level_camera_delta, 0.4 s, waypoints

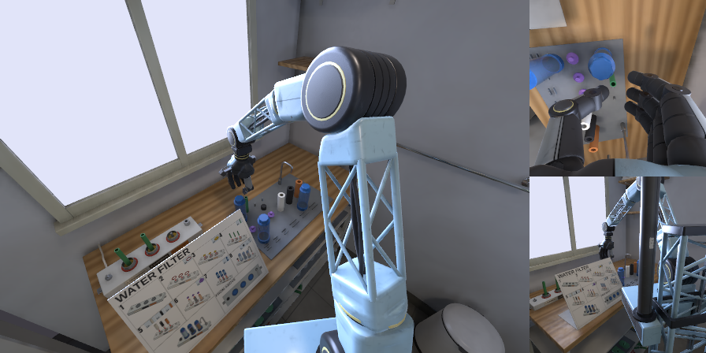R -104 623 674, -7 99 10, -59 -12 80, 29, tips 0 -27 176, 30 25 178, 0 25 178, -30 25 178. Base. Camera 1637, 0 64 77, 100 0 0

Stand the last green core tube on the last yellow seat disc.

R513558508500499500500t500500500i500500500m500501500r500500500 B500500500
